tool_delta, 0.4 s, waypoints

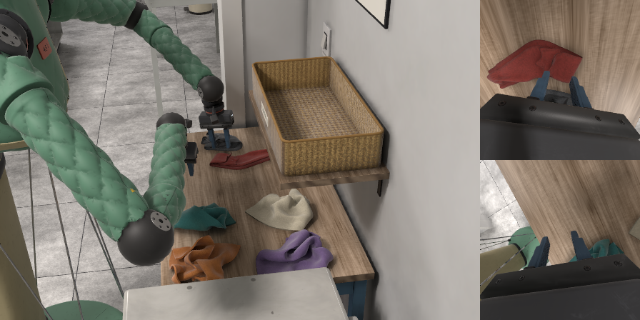R -208 970 1546, 4 93 38, 99 1 -13, 43. L -100 1022 1797, 12 99 -6, -97 13 19, 40. Base. Camera 1871, -2 52 86, 100 3 0

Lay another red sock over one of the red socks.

R500500500 L507527517506499516500 B500500500
